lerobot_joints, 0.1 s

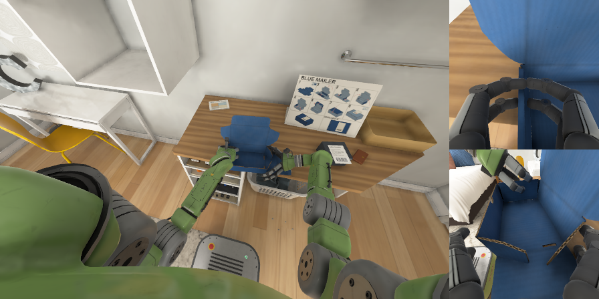R joints 14 15 42 20 101 -118 24, 559 -116 31, 0 91 -41, 100 -2 -3, 126, tips 19 -92 135, 18 92 134, -18 92 135, -18 -92 135. L joints -17 -38 70 64 -4 -58 133, 579 86 53, 76 5 -65, 7 -100 0, 0, tips 19 9 130, 18 -4 128, -18 -15 130, -18 12 130. Torso joints 704. Base. Camera 100 -32 726, 57 17 -80, 24 -97 -3
{"right_j1.pos": 13.6, "right_j2.pos": 14.9, "right_j3.pos": 42.1, "right_j4.pos": 19.7, "right_j5.pos": 100.9, "right_j6.pos": -117.8, "right_j7.pos": 23.7, "right_grip.pos": 100, "right_thumb_x.pos": 18.5, "right_thumb_y.pos": -92.1, "right_thumb_z.pos": 134.7, "right_index_x.pos": 18.4, "right_index_y.pos": 92.3, "right_index_z.pos": 134.3, "right_middle_x.pos": -18.4, "right_middle_y.pos": 91.7, "right_middle_z.pos": 135.0, "right_ring_x.pos": -18.4, "right_ring_y.pos": -91.9, "right_ring_z.pos": 134.6, "left_j1.pos": -16.6, "left_j2.pos": -38.1, "left_j3.pos": 70.0, "left_j4.pos": 63.9, "left_j5.pos": -3.5, "left_j6.pos": -58.1, "left_j7.pos": 133.5, "left_grip.pos": 0, "left_thumb_x.pos": 18.5, "left_thumb_y.pos": 8.6, "left_thumb_z.pos": 129.7, "left_index_x.pos": 18.4, "left_index_y.pos": -3.6, "left_index_z.pos": 127.8, "left_middle_x.pos": -18.4, "left_middle_y.pos": -14.8, "left_middle_z.pos": 129.9, "left_ring_x.pos": -18.4, "left_ring_y.pos": 12.3, "left_ring_z.pos": 129.8, "t1.pos": 704.1, "forward.pos": 0.0, "left.pos": 0.0, "turn_left.pos": 0.0}

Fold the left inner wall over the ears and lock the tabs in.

{"right_j1.pos": 13.6, "right_j2.pos": 15.7, "right_j3.pos": 41.4, "right_j4.pos": 19.4, "right_j5.pos": 100.8, "right_j6.pos": -117.7, "right_j7.pos": 23.5, "right_grip.pos": 100, "right_thumb_x.pos": 18.6, "right_thumb_y.pos": -92.3, "right_thumb_z.pos": 134.3, "right_index_x.pos": 18.4, "right_index_y.pos": 92.4, "right_index_z.pos": 134.1, "right_middle_x.pos": -18.4, "right_middle_y.pos": 92.0, "right_middle_z.pos": 134.9, "right_ring_x.pos": -18.4, "right_ring_y.pos": -91.9, "right_ring_z.pos": 134.6, "left_j1.pos": -16.7, "left_j2.pos": -36.6, "left_j3.pos": 67.6, "left_j4.pos": 61.7, "left_j5.pos": -4.5, "left_j6.pos": -56.1, "left_j7.pos": 133.7, "left_grip.pos": 0, "left_thumb_x.pos": 18.5, "left_thumb_y.pos": 7.3, "left_thumb_z.pos": 129.5, "left_index_x.pos": 18.4, "left_index_y.pos": -2.4, "left_index_z.pos": 129.0, "left_middle_x.pos": -18.4, "left_middle_y.pos": -11.3, "left_middle_z.pos": 128.5, "left_ring_x.pos": -18.4, "left_ring_y.pos": 10.4, "left_ring_z.pos": 129.6, "t1.pos": 702.9, "forward.pos": 0.2, "left.pos": 0.0, "turn_left.pos": 0.0}
